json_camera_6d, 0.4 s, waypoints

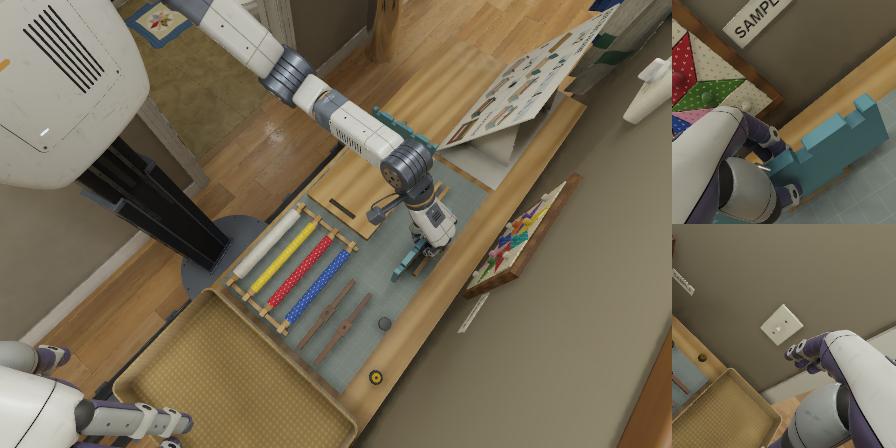R -173 131 256, 2 37 93, 90 41 -18, 96, tips 15 -12 123, 21 106 124, 4 106 125, -13 107 122, -28 104 102. L 193 44 741, 1 37 93, -73 -64 26, 8, tips 16 -35 124, 24 -58 125, 6 -57 125, -10 -40 60, -21 -40 55. Base. Camera 802, -2 -37 -93
{"right": {"position": [-0.173, 0.131, 0.256], "rotation": [0.444, -0.837, 0.321, 0.896, 0.408, -0.175], "gripper": 0.096, "thumb": [0.015, -0.012, 0.123], "index": [0.021, 0.106, 0.124], "middle": [0.004, 0.106, 0.125], "ring": [-0.013, 0.107, 0.122], "little": [-0.028, 0.104, 0.102]}, "left": {"position": [0.193, 0.044, 0.741], "rotation": [-0.688, 0.678, -0.257, -0.725, -0.637, 0.260], "gripper": 0.008, "thumb": [0.016, -0.035, 0.124], "index": [0.024, -0.058, 0.125], "middle": [0.006, -0.057, 0.125], "ring": [-0.010, -0.040, 0.060], "little": [-0.021, -0.040, 0.055]}, "base": [0.000, 0.000, 0.000]}

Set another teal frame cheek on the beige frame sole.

{"right": {"position": [-0.174, 0.129, 0.256], "rotation": [0.444, -0.836, 0.322, 0.896, 0.407, -0.177], "gripper": 0.096, "thumb": [0.015, -0.012, 0.123], "index": [0.021, 0.106, 0.124], "middle": [0.004, 0.106, 0.125], "ring": [-0.013, 0.107, 0.122], "little": [-0.028, 0.104, 0.102]}, "left": {"position": [0.136, 0.006, 0.745], "rotation": [-0.943, 0.316, -0.107, -0.333, -0.875, 0.352], "gripper": 0.000, "thumb": [0.017, -0.049, 0.120], "index": [0.023, -0.052, 0.123], "middle": [0.006, -0.052, 0.123], "ring": [-0.010, -0.041, 0.057], "little": [-0.021, -0.040, 0.053]}, "base": [0.000, 0.000, 0.000]}
